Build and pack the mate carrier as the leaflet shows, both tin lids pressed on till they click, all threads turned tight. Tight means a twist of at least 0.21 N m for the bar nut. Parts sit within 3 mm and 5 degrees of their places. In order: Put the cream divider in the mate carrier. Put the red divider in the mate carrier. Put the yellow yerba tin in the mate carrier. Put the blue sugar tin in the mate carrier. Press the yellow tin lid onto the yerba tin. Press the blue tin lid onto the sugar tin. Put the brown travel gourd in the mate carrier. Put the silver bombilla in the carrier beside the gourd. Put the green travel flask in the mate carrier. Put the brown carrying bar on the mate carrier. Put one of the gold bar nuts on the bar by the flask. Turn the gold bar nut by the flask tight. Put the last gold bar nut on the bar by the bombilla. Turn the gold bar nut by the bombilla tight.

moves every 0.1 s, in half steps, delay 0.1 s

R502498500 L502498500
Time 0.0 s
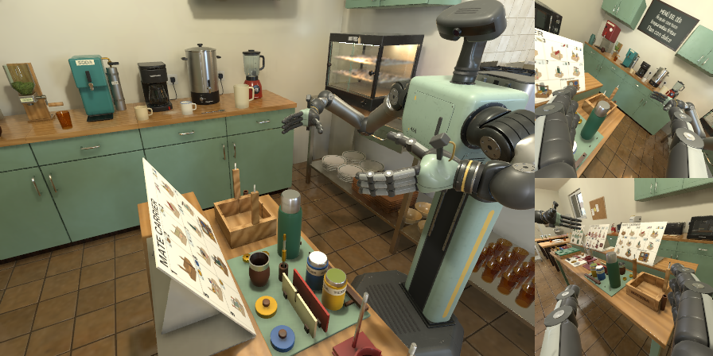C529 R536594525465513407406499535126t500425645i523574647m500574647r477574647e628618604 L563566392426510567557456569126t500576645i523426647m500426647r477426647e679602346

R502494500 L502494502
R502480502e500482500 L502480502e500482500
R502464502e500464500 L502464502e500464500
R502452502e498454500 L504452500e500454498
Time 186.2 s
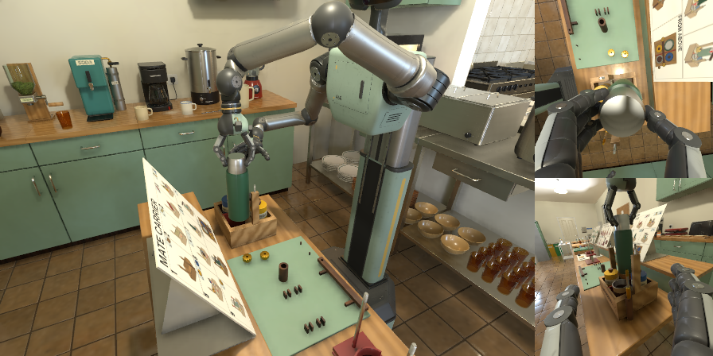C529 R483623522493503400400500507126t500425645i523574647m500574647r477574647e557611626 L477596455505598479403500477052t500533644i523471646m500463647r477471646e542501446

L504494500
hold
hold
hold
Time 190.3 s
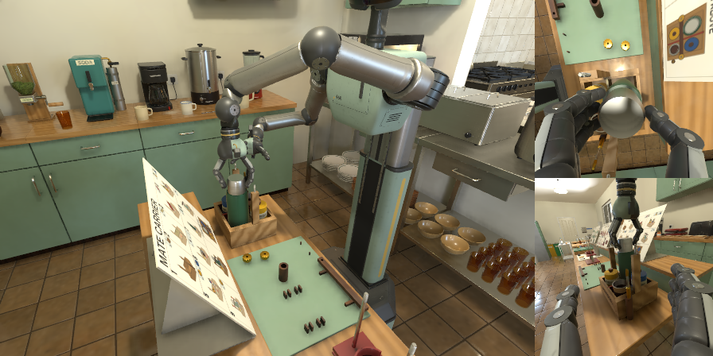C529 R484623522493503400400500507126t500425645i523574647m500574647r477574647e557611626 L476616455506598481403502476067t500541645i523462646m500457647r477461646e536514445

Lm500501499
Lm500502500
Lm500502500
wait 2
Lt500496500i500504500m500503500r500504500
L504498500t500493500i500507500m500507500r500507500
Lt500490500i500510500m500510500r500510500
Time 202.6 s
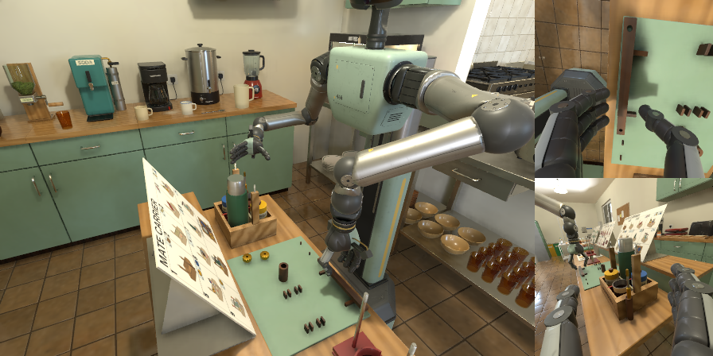C529 R484623522493503400400500507126t500425645i523574647m500574647r477574647e557611626 L552653400503600502411503454036t500528645i523474647m500474647r477475647e609542379

Lt500498500i500502500m500503500r500502500
Lt500498500i500501500m500501500r500501500
Lt500490497i500506499m500506499r500506499
Lt500501501i500500501m500501500r500500501
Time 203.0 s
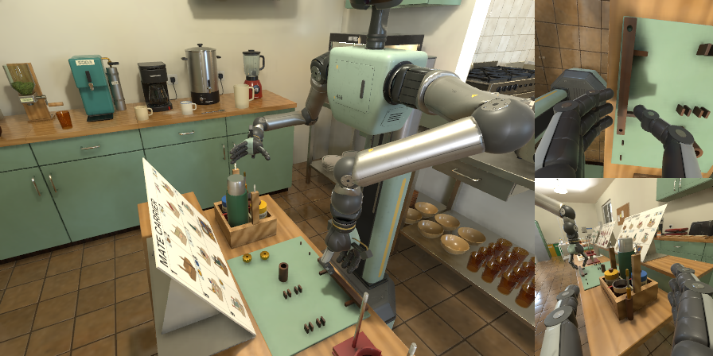C529 R484623522493503400400500507126t500425645i523574647m500574647r477574647e557611626 L552653400503600502411503454029t500523644i523477646m500476646r477477646e609542379

Lt500499500i500501500m500501500r500501500
Lt500504502i500499501m500499501r500499501
L502502500
L506516499498502498500
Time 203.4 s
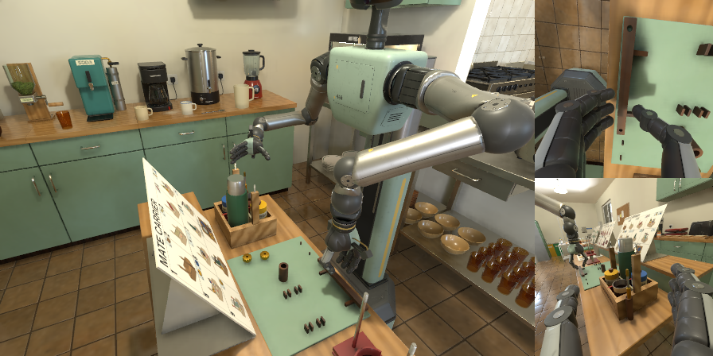C529 R484623522493503400400500507126t500425645i523574647m500574647r477574647e557611626 L552653400503600502411503454026t500522644i523478646m500478646r477478646e609542379

L508530497
L506536497
L502534500
L502520502
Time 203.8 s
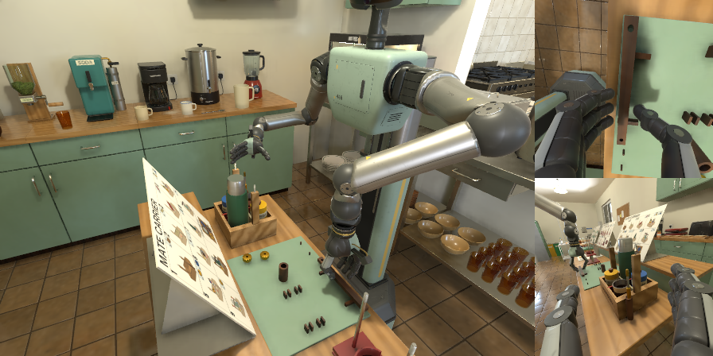C529 R484623522493503400400500507126t500425645i523574647m500574647r477574647e557611626 L553660399504600501411504455027t500523645i523478647m500478647r477478647e607545379

hold
hold
hold
hold
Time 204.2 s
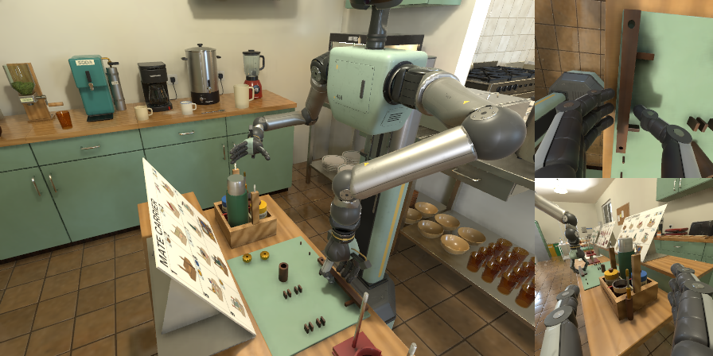C529 R484623522493503400400500507126t500425645i523574647m500574647r477574647e557611626 L553662399504600501411504455027t500523645i523478647m500478647r477478647e607546379

Lt500497500i500504500m500504500r500504500
Lt500493500i500507500m500507500r500507500
Lt500493500i500505500r500505500
Li500506500m500505500r500505500
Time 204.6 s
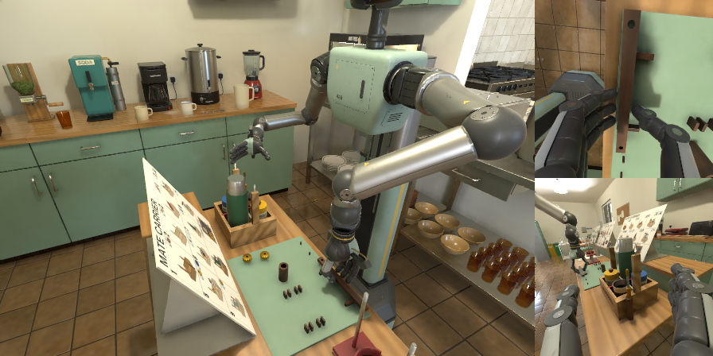C529 R484623522493503400400500507126t500425645i523574647m500574647r477574647e557611626 L553662399504600501411504455017t500518645i523483647m500483647r477484647e607546379

Lt500495500i500506500m500505500r500505500
Lt500495498i500503499m500503499r500503499
Lt500484493i500507497m500508497r500508497
Lt500475487i500512494m500512494r500512494
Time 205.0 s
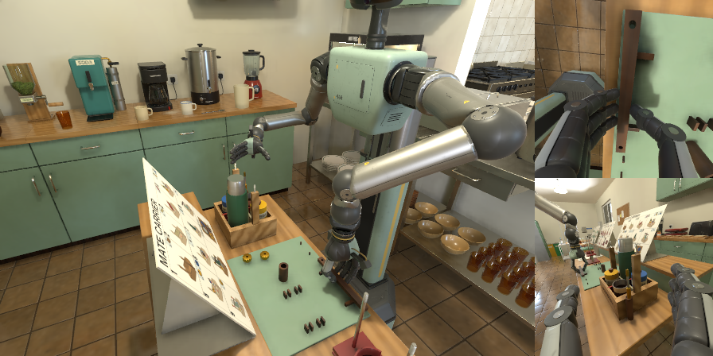C529 R484623522493503400400500507126t500425645i523574647m500574647r477574647e557611626 L553662399504600501411504455013t500516645i523486647m500486647r477486647e607546379

Lt500478489i500511495m500511495r500511495
Li500512496m500512496r500512496
Li500512496m500512496r500512496
Lt500478489i500513495m500513495
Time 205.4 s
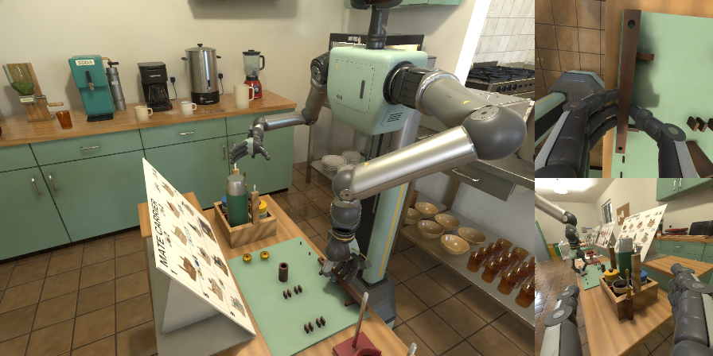C529 R484623522493503400400500507126t500425645i523574647m500574647r477574647e557611626 L553662399504600501411504455011t500515644i523486647m500486647r477486647e607546379

hold
L502488502
L500470502t500479490i500512495m500512495
L493448511
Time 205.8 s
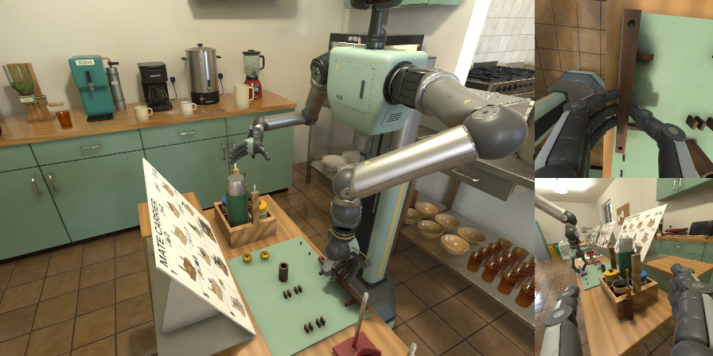C529 R484623522493503400400500507126t500425645i523574647m500574647r477574647e557611626 L553659399504600501411504455011t500515644i523486647m500486647r477486647e608545379

L483428526
L469422548
L457434567
L446446578
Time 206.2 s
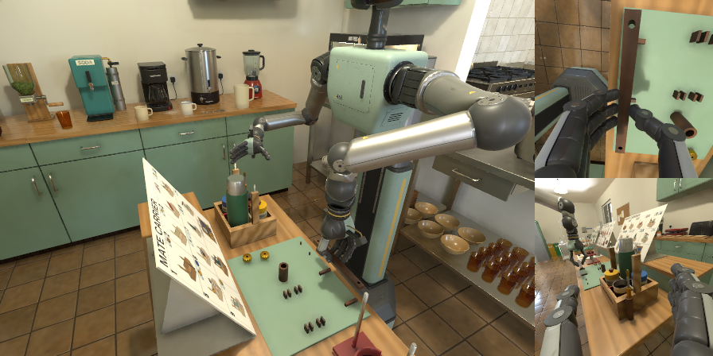C529 R484623522493503400400500507126t500425645i523574647m500574647r477574647e557611626 L547644408503600500411503455011t500515644i523486647m500486646r477486647e603540379

L443452583e414474520
L445452583500502500500e411472528
L445452587e409462534
L445452587e410450542
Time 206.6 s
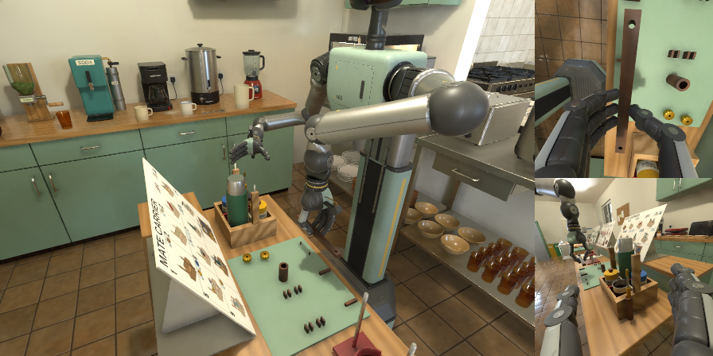C529 R484623522493503400400500507126t500425645i523574647m500574647r477574647e557611626 L534634426504600500410503456011t500515644i523486647m500486646r477486647e584533385

L445452583
L445454581e419460553
L445454583502502500500e423448563
L443452583
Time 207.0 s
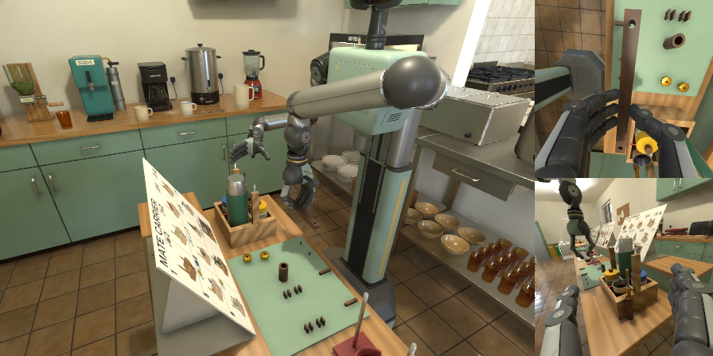C529 R484623522493503400400500507126t500425645i523574647m500574647r477574647e557611626 L521624444504600500410503456011t500515644i523486647m500486646r477486647e567522397

L445452583
L443452583e438464573
L444454579e445452581
L435456570500502500500e449462580
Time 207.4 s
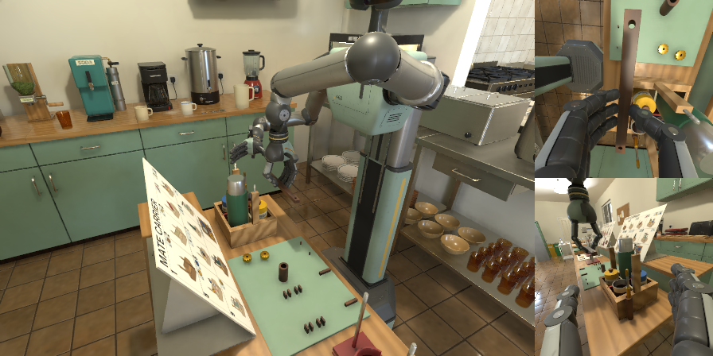C529 R484623522493503400400500507126t500425645i523574647m500574647r477574647e557611626 L509614462504600500410504456011t500515644i523486647m500486646r477486647e553514412

L424458557
L412464538
L409474514
L421482499
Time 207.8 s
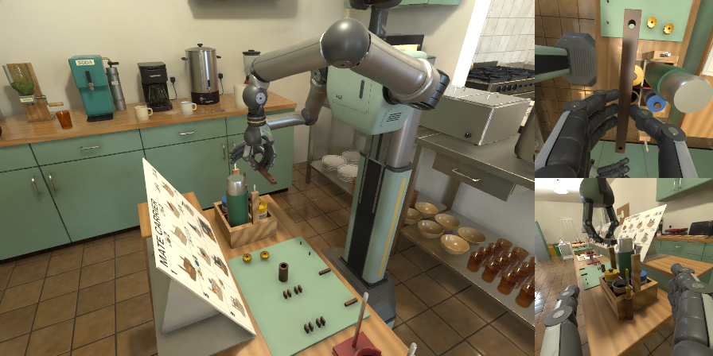C529 R484623522493503400400500507126t500425645i523574647m500574647r477574647e557611626 L490607471505600500410504457011t500515644i523486647m500486646r477486647e544511428

L445488492
L471492493
L489496495
hold
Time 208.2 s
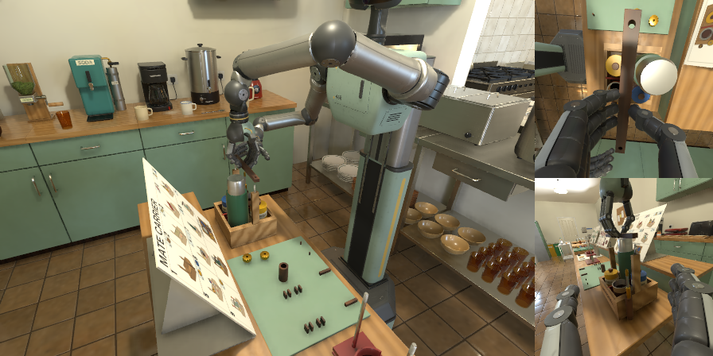C529 R484623522493503400400500507126t500425645i523574647m500574647r477574647e557611626 L481605470504600500410504457011t500515644i523486647m500486646r477486647e541511434

hold
hold
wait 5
L506498497
hold
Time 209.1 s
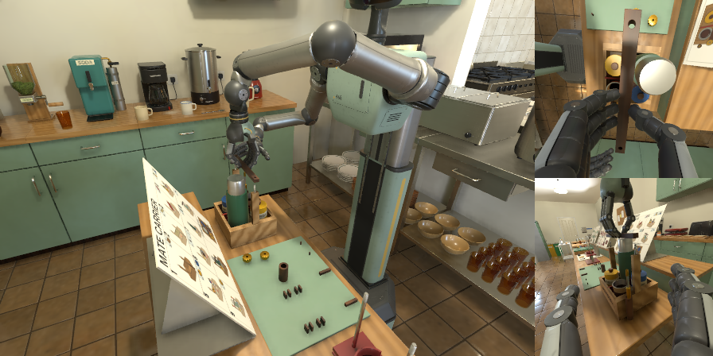C529 R484623522493503400400500507126t500425645i523574647m500574647r477574647e557611626 L481605470504600500410504457011t500515644i523486647m500486646r477486647e541511434

hold
hold
L500502500504500496500
L496508500505498491500
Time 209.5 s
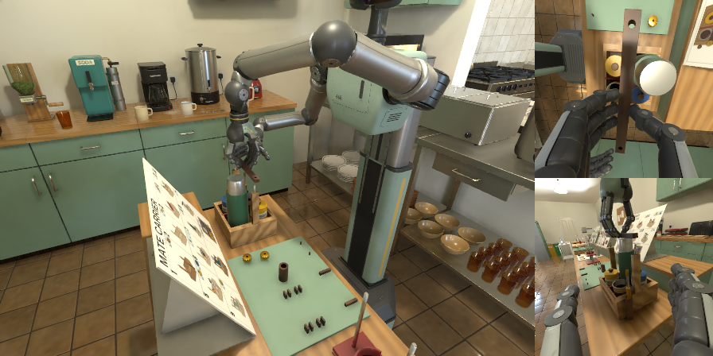C529 R484623522493503400400500507126t500425645i523574647m500574647r477574647e557611626 L481606470505600501410505457011t500515644i523486647m500486646r477486647e541512434

L496514500505498493500
L498516500
hold
L504502500500500500500
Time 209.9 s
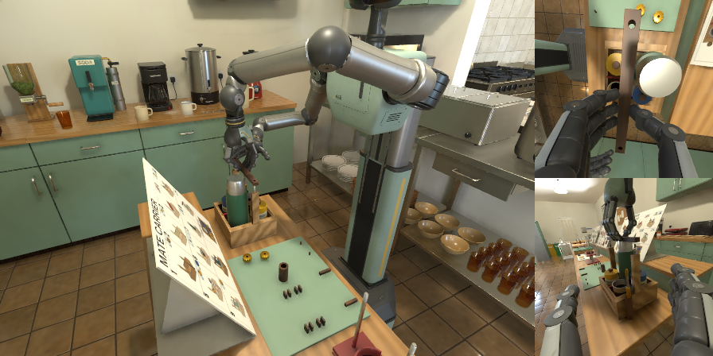C529 R483623522493503400400500507126t500425645i523574647m500574647r477574647e557611626 L480609470509600504410509457011t500515644i523486647m500486646r477486647e539514435

L504498500t500480491r500512495
hold
hold
hold
L502500502500500498500
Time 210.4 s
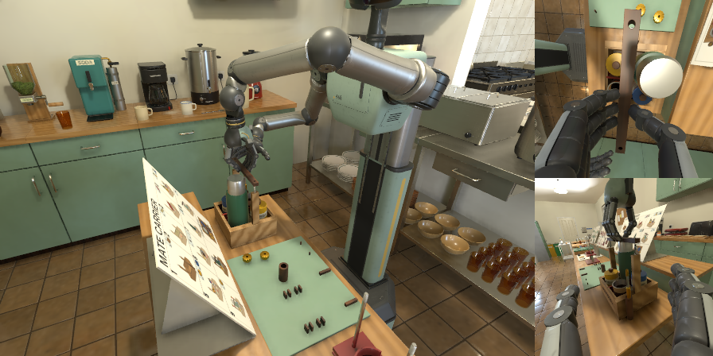C529 R484623522493503400400500507126t500425645i523574647m500574647r477574647e557611626 L480609470509600504410509457011t500515644i523486646m500486646r477486646e539514435

L502504502
L502508502
L504508500
L504508498
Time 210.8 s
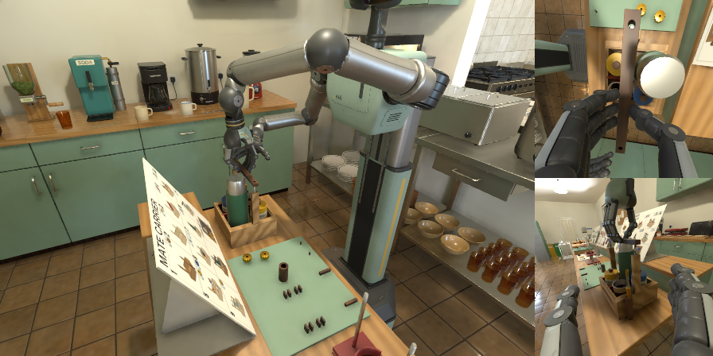C529 R484623522493503400400500507126t500425645i523574647m500574647r477574647e557611626 L480610471510599503411510457011t500515644i523486646m500486646r477486646e538516436

L504508498
L504510500
L504510500
L502510500
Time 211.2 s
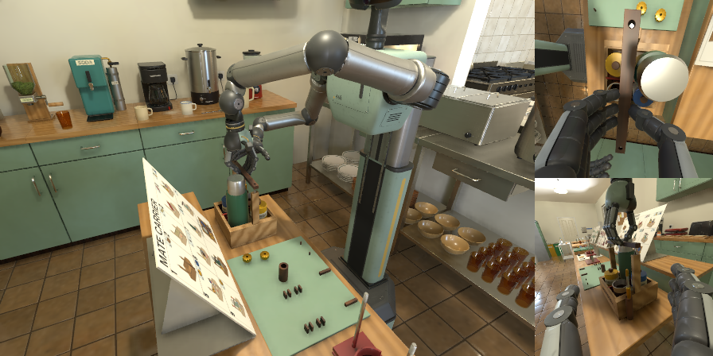C529 R484623522493503400400500507126t500425645i523574647m500574647r477574647e557611626 L480612471510599504411510457011t500515644i523486646m500486646r477486646e538517436

L502508500
L504508500
L504508498
L504510498
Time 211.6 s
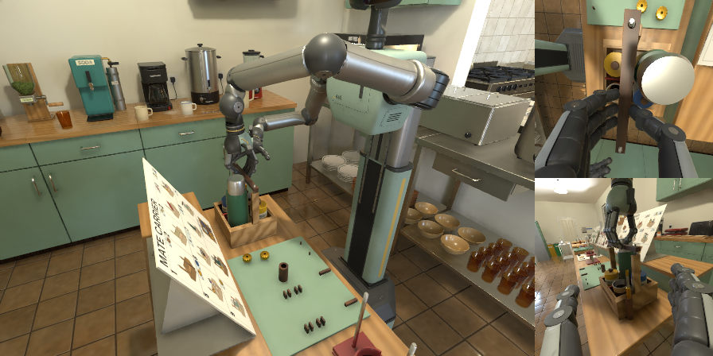C529 R484623522493503400400500507126t500425645i523574647m500574647r477574647e557611626 L480615471510599503411510457011t500515644i523486646m500486646r477486646e537518436

L502508498
L502508500
L504506500
hold
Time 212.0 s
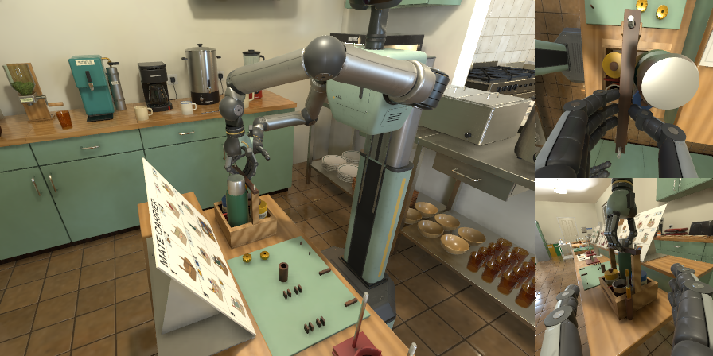C529 R484623522493503400400500507126t500425645i523574647m500574647r477574647e557611626 L480617471510599503411510456011t500515644i523486646m500486646r477486646e537519436

L504498500
hold
hold
hold
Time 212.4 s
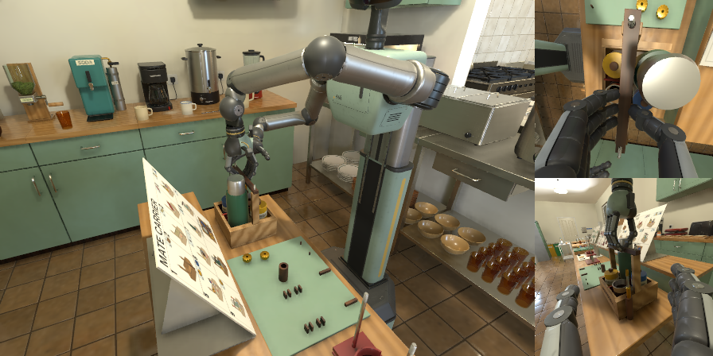C529 R484623522493503400400500507126t500425645i523574647m500574647r477574647e557611626 L480616471510599503411510457011t500515644i523486646m500486646r477486646e537519436

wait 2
Lt500490496i500506498m500506498r500506498
Lt500501500i500501500m500501500r500501500
Li500499500m500499500r500499500
hold
Lt500500499i500499500m500499500r500499500
Lt500501500i500499500m500499500r500499500
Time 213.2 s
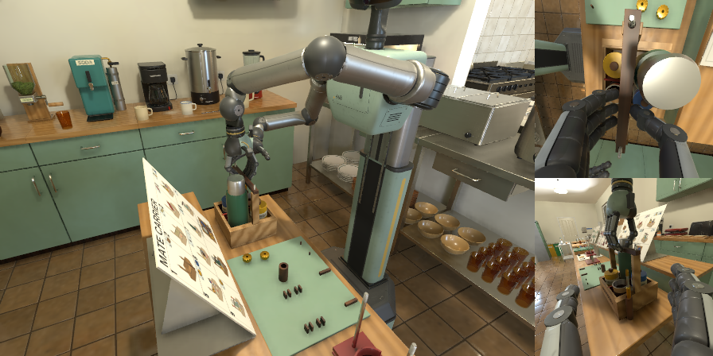C529 R484623522493503400400500507126t500425645i523574647m500574647r477574647e557611626 L480616471510599503411510457015t500517645i523484647m500484647r477484647e537519436

Lt500504500i500495500m500495500r500495500
Lt500505500
Lt500503500
hold
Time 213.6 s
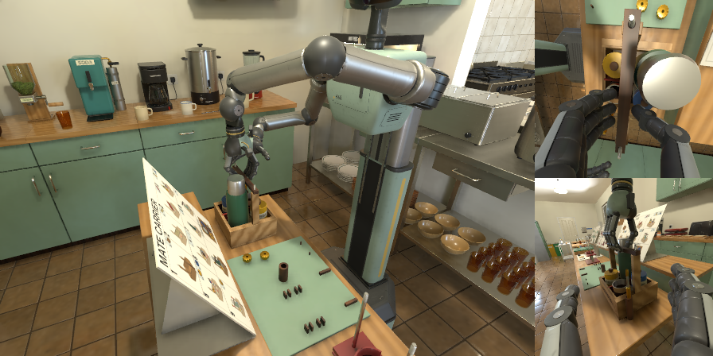C529 R484623522493503400400500507126t500425645i523574647m500574647r477574647e557611626 L480616471510599503411510457023t500521645i523480647m500480647r477480647e537519436

hold
hold
L504482500t500504501i500497500m500497500r500497500
L504460498t500508501i500493500m500493500r500493500
L505434491498498502500t500509500i500492500m500492500r500492500e515454504
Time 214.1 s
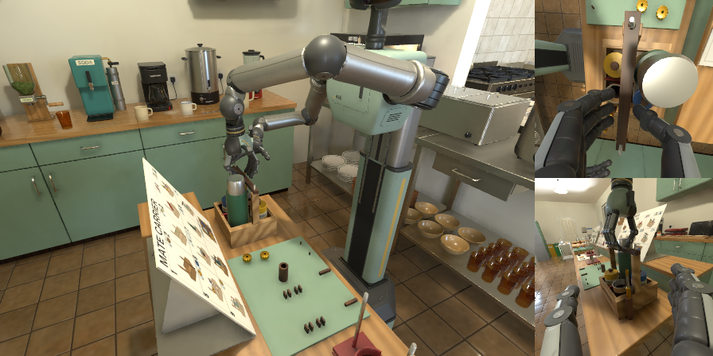C529 R484623522493503400400500507126t500425645i523574647m500574647r477574647e557611626 L480613470510599503411510457030t500524645i523477647m500477647r477477647e538517436

L512422483498494502500e524438499
L523428455498488502500
L534450428498484502500
L538478409498480504500
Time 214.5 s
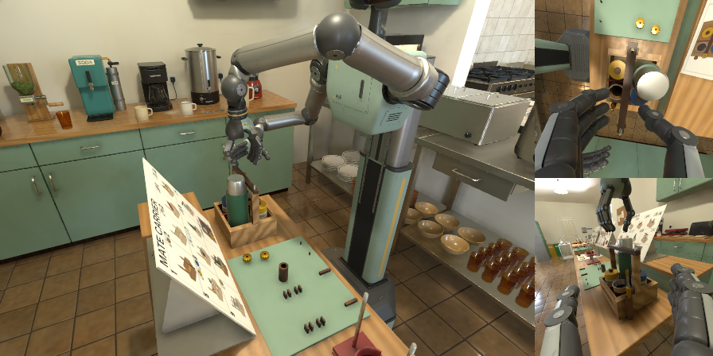C529 R484623522493503400400500507126t500425645i523574647m500574647r477574647e557611626 L483600464508600502413508451041t500530645i523471647m500471647r477471647e543508433

L540504405498478504500
L542522405498478504500
L540530409496478504500
L539542413496478502500e540518443
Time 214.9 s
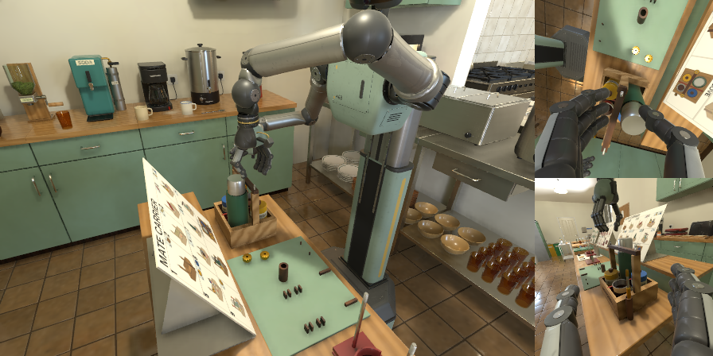C529 R484623522493503400400500507126t500425645i523574647m500574647r477574647e557611626 L492602441503600502424504436042t500531645i523471647m500471647r477471647e556508412

L535552422496480502500
L530568430496482502500
L524582447496484504500e516558460
L516592466498488502500e501562474
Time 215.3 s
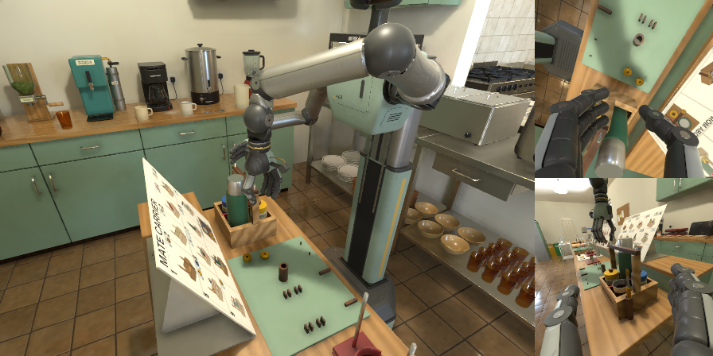C529 R484623522493503400400500507126t500425645i523574647m500574647r477574647e557611626 L498617426501600500433501426042t500531645i523471647m500471647r477471647e562516402

L510600481498492502500
L505602491
L504602498
L502598500
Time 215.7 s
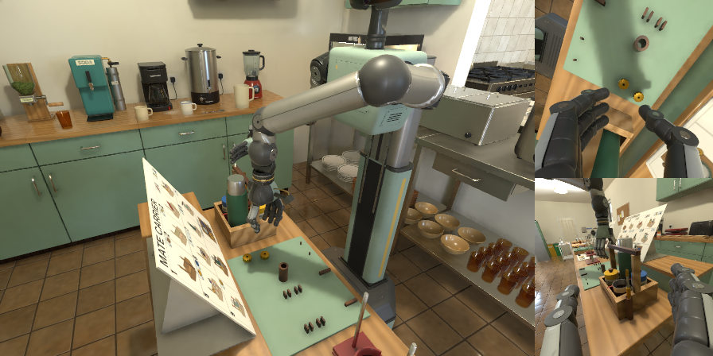C529 R484623522493503400400500507126t500425645i523574647m500574647r477574647e557611626 L499639424501600499436500423042t500531645i523471647m500471647r477471647e559530401

L500584500
L502564500
L502542500e489522507
L502518500
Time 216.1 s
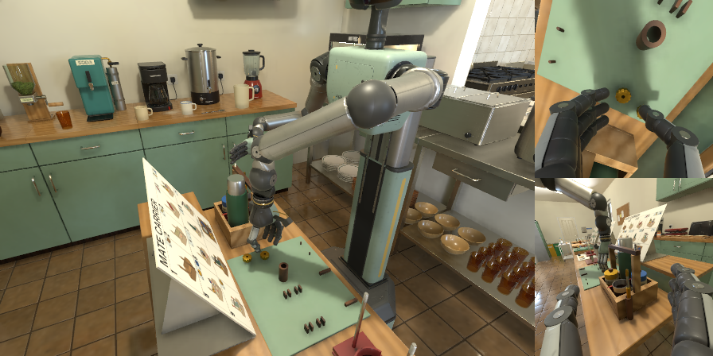C529 R484623522493503400400500507126t500425645i523574647m500574647r477574647e557610626 L499654424501600499436500423042t500531645i523471647m500471647r477471647e556539402

hold
L504500500
hold
hold
L504508502
